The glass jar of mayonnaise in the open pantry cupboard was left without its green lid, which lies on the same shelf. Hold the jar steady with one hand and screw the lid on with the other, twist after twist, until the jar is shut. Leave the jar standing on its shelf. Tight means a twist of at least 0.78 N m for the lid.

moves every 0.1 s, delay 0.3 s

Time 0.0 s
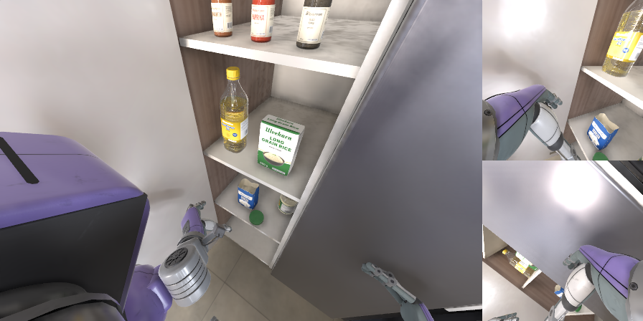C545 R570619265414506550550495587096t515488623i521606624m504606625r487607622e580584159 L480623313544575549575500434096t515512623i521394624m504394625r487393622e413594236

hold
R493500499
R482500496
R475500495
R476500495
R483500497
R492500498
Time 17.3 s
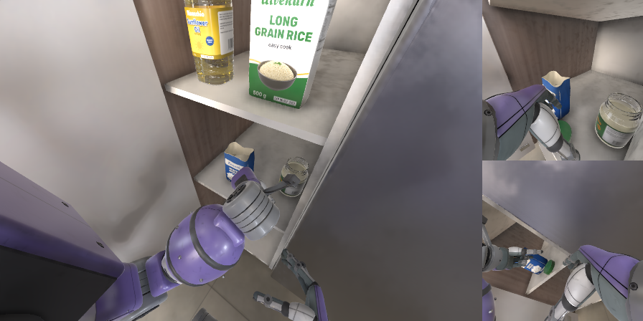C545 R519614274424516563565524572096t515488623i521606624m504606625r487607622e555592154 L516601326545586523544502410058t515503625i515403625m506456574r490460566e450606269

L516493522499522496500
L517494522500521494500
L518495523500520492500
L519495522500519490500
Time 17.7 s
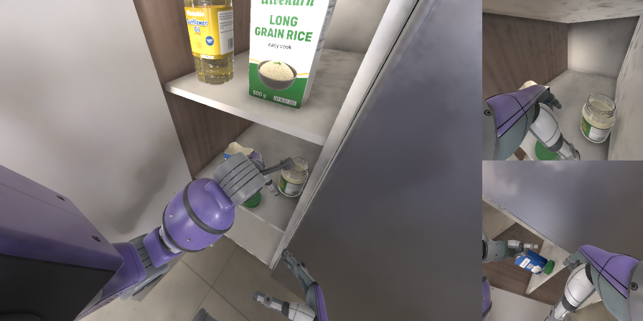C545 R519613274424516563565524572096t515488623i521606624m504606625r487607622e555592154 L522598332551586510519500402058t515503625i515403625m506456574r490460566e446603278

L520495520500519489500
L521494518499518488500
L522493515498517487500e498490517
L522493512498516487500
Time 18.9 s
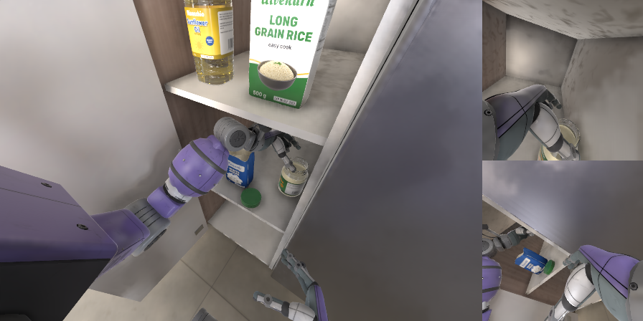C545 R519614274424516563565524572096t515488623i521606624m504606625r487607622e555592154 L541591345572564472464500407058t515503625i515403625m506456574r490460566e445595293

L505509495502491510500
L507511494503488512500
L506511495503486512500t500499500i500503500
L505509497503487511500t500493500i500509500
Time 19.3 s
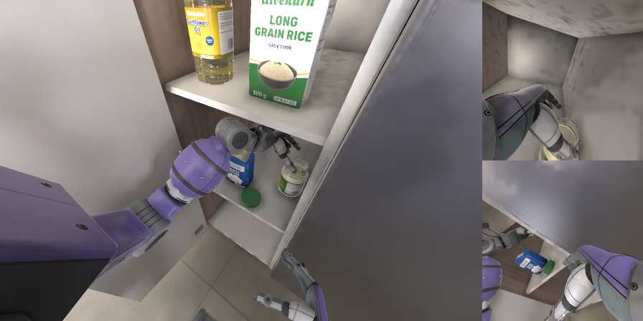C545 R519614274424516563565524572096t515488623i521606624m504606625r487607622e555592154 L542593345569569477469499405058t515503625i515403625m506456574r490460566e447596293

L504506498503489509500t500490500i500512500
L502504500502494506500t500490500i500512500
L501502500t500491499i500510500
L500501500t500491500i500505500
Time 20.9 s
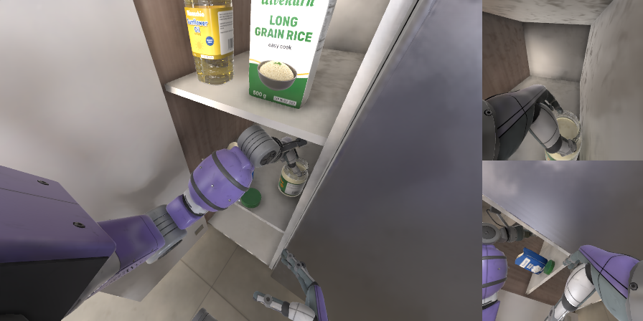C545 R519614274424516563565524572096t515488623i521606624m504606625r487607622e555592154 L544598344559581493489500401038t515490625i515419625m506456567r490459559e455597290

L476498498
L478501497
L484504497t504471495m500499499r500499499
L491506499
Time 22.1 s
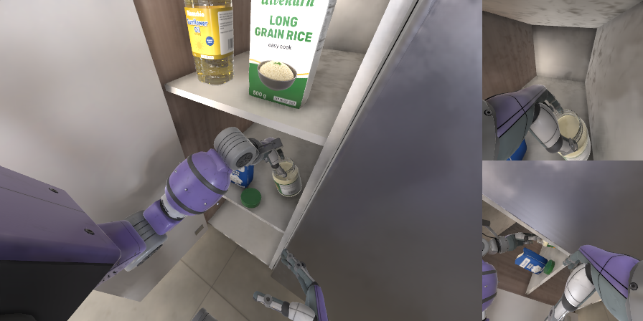C545 R519614274424516563565524572096t515488623i521606624m504606625r487607622e555592154 L532598343560580495489502401038t518490625i516418625m506455563r490457555e444598287

Lt499502500i500499500
L500501500t499502500i500499500
L500499500t499502500i500498500
L500498500t499507500i500492500m500501504r500502504
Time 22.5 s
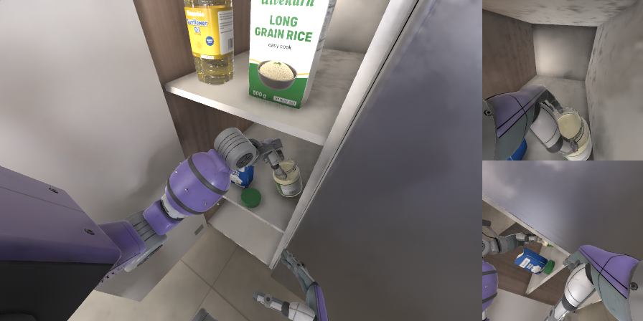C545 R519614274424516563565524572096t515488623i521606624m504606625r487607622e555592154 L532599342559581494489501401042t518493625i516416625m506455563r490457555e444598287

L500497500500499500500t499511500i500488500m500501506r500503506
L495495500501494499500t498509500i499490500m500500506r500503507
L490492498503489499500m500500506r500501506
L486492494504484498500m500500506r500500504
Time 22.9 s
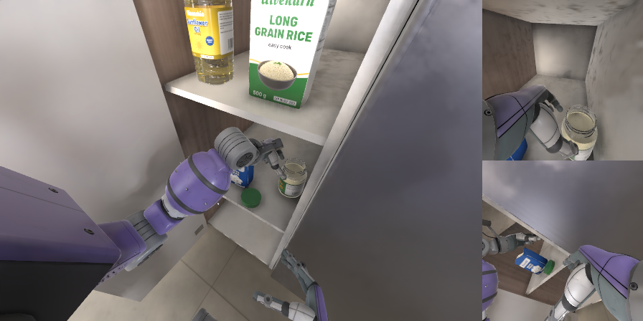C545 R519614274424516563565524572096t515488623i521606624m504606625r487607622e555592154 L532598342559581494489500401052t516499625i516408626m506456566r490459559e444598287

L485492490505481498500r500500503
L486496486504479497500e506512475
L486499482503478497500r500500501e508512472
L487504479502478497500e509511468
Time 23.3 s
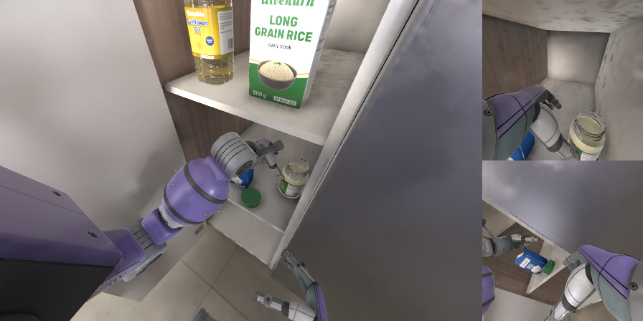C545 R519614274424516563565524572096t515488623i521606624m504606625r487607622e555592154 L527595341560579510510505401059t515504625i515403626m506456573r490460565e445602281

L488507476502478497500e509510465
L489512475501479496500e502507472
L488516476500479496500e498505477
L487520480500479496500e495502483
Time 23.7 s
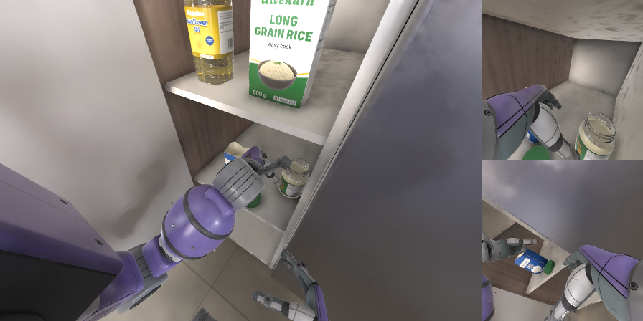C545 R519613274424516563565524572096t515488623i521606624m504606625r487607622e555592154 L520596332557575534544508411059t515504625i515403626m506456574r490460566e448606268

L486523485500479496500e495502483
L483528493500479495500e496502481
L481530500500480495500e498502481
L483525506499484497500
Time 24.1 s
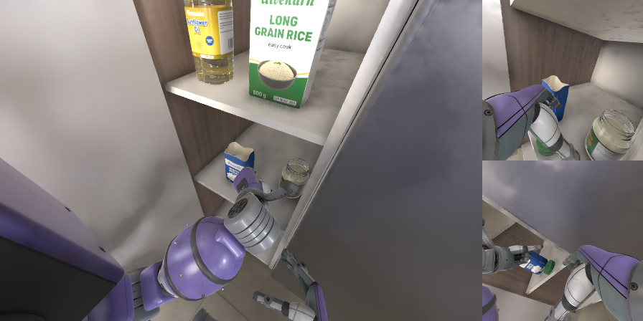C545 R519613274424516563565524572096t515488623i521606624m504606625r487607622e555592154 L515603326550572549566505425059t515504625i515403626m506456574r490460566e447607260

L486518508499489498500
L492511506500494499500
L496505503500497500500
L499501501500499500500
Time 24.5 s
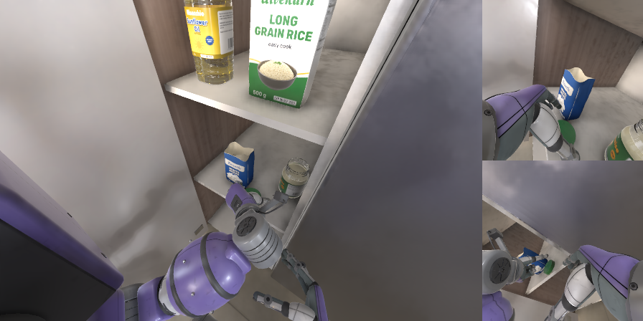C545 R519613274424516563565524572096t515488623i521606624m504606625r487607622e555592154 L508613327541570559582500443059t515504625i515403626m506456574r490460566e446608254

L500500501
hold
hold
hold
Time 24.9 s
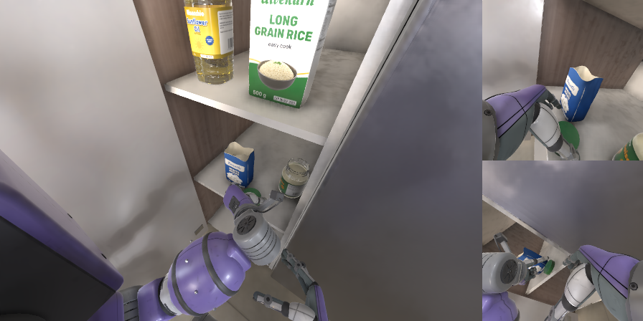C545 R519613274424516563565524572096t515488623i521606624m504606625r487607622e555592154 L507614328540569560583500445059t515504625i515403626m506456574r490460566e446608253

L503494496497504503500
L506488492494509506500
L508483491493514507500
L509482493492516508500e503499518
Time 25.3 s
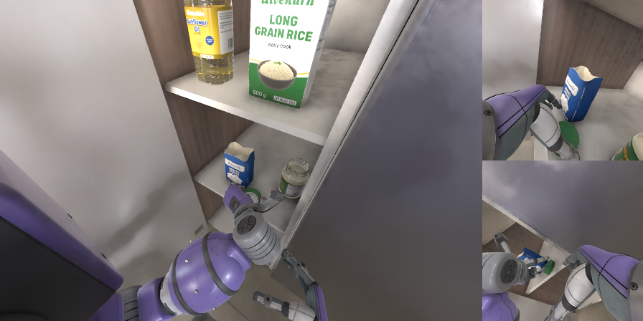C545 R519613274424516563565524572096t515488623i521606624m504606625r487607622e555592154 L507613327540572557581501442059t515504625i515403626m506456574r490460566e446608254

L510482496492518509500e505498523
L511483499493519508500e505497523
L512484503495520506500e503496523
L512486507496520504500e502495524
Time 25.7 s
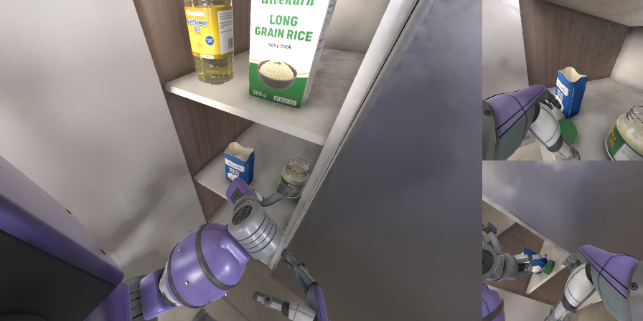C545 R519613274424516563565524572096t515488623i521606624m504606625r487607622e555592154 L511607324542581541568502426059t515504625i515403626m506456574r490460566e448607261

L513488511496521503500e499494525
L513490514497521501500e496493524
L514491517499521499500e492492522
L515492519500521497500
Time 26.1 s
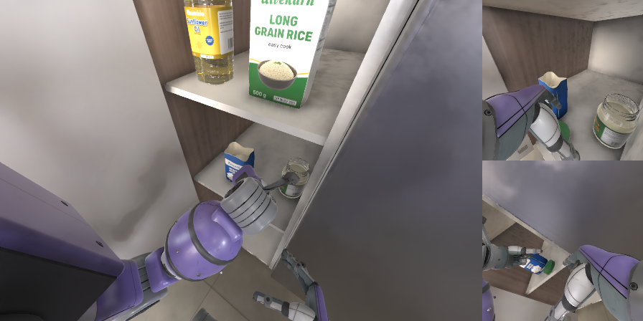C545 R519613274424516563565524572096t515488623i521606624m504606625r487607622e555592154 L517601327546587520540500408059t515504625i515403626m506456574r490460566e449606270

L516494520500521495500
L517495521500521493500
L518495521500520491500
L518494520499519490500
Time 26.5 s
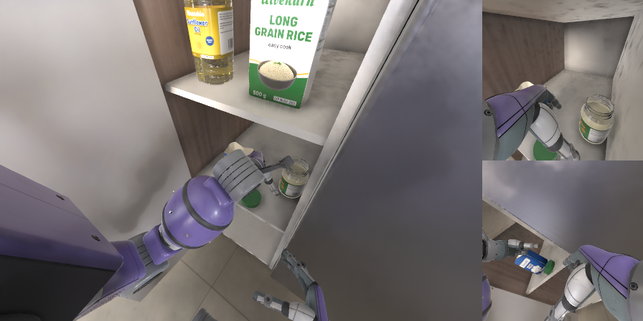C545 R519614274424516563565524572096t515488623i521606624m504606625r487607622e555592154 L523598333552585507515499401059t515504625i515403626m506456574r490460566e446602279

L519495518499518489500
L521494516499519488500
L521493513498518488500
L520492510498516488500
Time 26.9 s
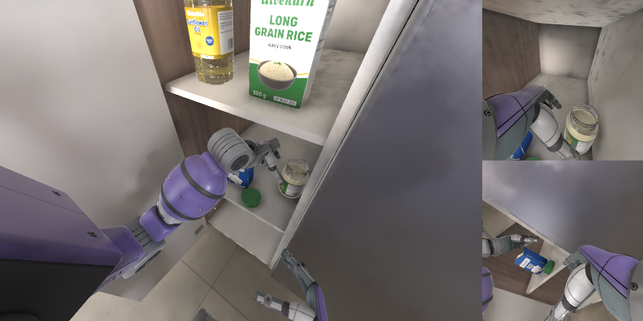C545 R519614274424516563565524572096t515488623i521606624m504606625r487607622e555592154 L532595341563576488483498402059t515504625i515403626m506456574r490460566e443599286

L517494506498512490500
L513495504498509493500
L508497501499505496500
hold
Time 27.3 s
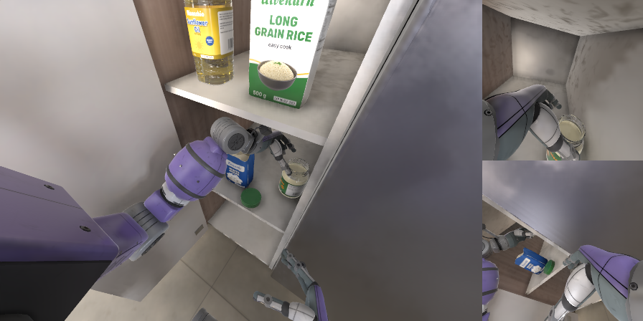C545 R519614274424516563565524572096t515488623i521606624m504606625r487607622e555592154 L539592344569567473463500407059t515504625i515403626m506456574r490460566e445595292

L501501500500501500500
hold
hold
hold
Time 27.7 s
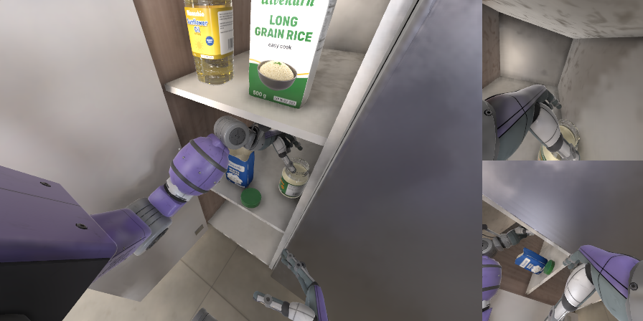C545 R519614274424516563565524572096t515488623i521606624m504606625r487607622e555592154 L541591344570564468459500409059t515504625i515403626m506456574r490460566e446595294

L503507498502500505500
L505514496504500509500t500499500i500502500
L507514496505499511500t500493500i500507500
L506511498505499510500t500490500i500511500
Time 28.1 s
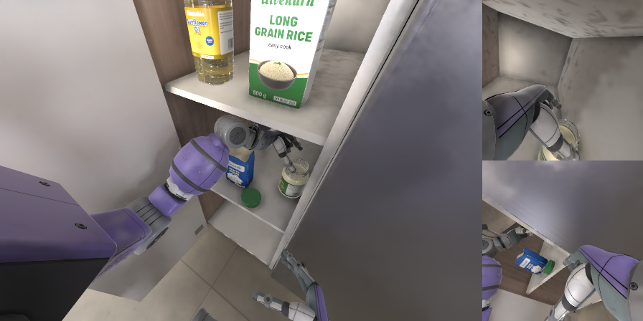C545 R519614274424516563565524572096t515488623i521606624m504606625r487607622e555592154 L542592344568566469458500409059t515504625i515403626m506456574r490460566e446595294

L504507499503500506500t500491500i500510500
Lt500491500i500510500
L500501500t500491500i500504500
L500501500t500503500i500499500
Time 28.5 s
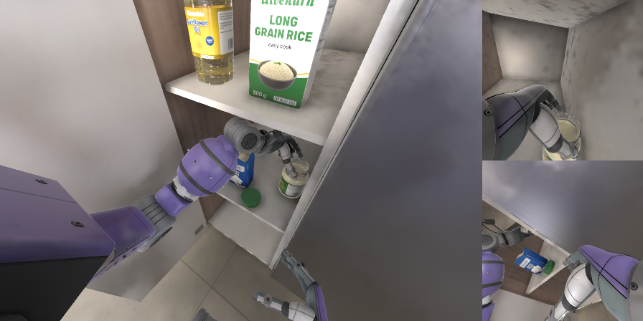C545 R519614274424516563565524572096t515488623i521606624m504606625r487607622e555592154 L544598343559576473459500409043t515494625i515415626m506456574r490460566e449594295

Lt501492499i501510499m500500499r500500499
Lt501479498i502523497m500500497r500500497
Lt502468495i503531494
Lm500500497r500500497
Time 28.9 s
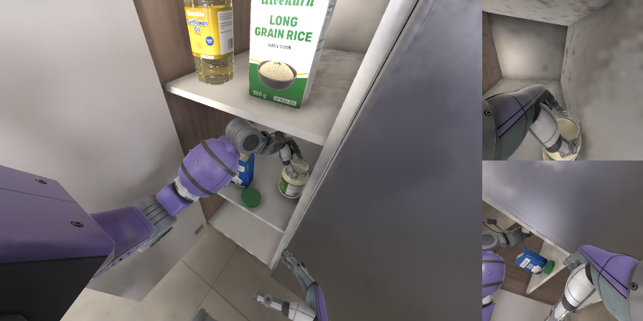C545 R519614274424516563565524572096t515488623i521606624m504606625r487607622e555592154 L544598343559576473459500409041t515493625i515416626m506456574r490460566e449594295

Lt502467494i503533493m500500497r500500497
Li503533492m500500497
Lm500500497r500500497
L500497500m500500497r500499497
